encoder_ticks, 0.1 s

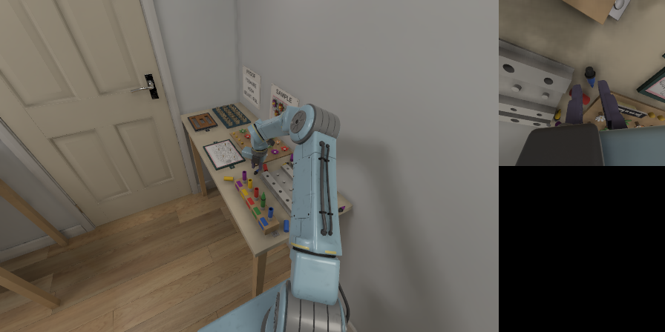R joints 38 55 32 82 -52 61 -140, 631 -213 23, 2 -3 -100, 79 61 -1, 22. Torso joints 492. Camera 15 147 664, 67 -34 -66, -45 -89 0
2481,2675,2411,2976,1458,2738,461,22,492

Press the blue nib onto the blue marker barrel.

2481,2675,2411,2976,1458,2738,461,22,492
